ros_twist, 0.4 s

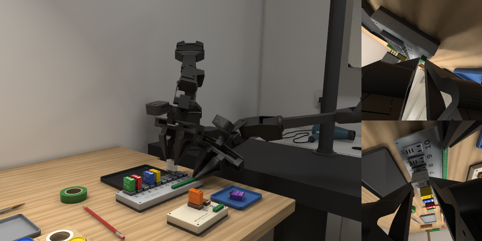R 469 -174 916, 29 0 -96, 0 100 0, 28. L 430 -117 878, 83 -18 -53, 1 95 -30, 10. Camera 1031 377 1148, -73 -67 -16, -68 73 1

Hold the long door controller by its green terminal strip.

right_twist: {linear: {x: 0.001, y: 0.001, z: -0.012}, angular: {x: -0.02, y: 0.01, z: 0.02}}
right_gripper: {position: 0.018}
left_twist: {linear: {x: 0.000, y: 0.000, z: 0.000}, angular: {x: 0.00, y: 0.00, z: 0.00}}
left_gripper: {position: 0.000}
